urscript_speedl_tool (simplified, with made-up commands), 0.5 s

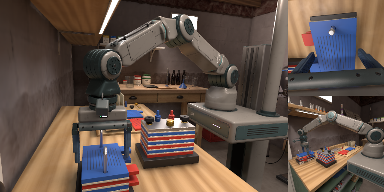R -96 228 431, 0 100 1, -96 0 -29, 110. Base. Camera 1180, 1 17 99, 100 -4 0

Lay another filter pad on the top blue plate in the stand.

speedl(in_tool([-0.067, 0.002, -0.037, 0.00, 0.00, 0.00]), a=5)
rq_move(0)
set_base([0.000, 0.000, 0.000])
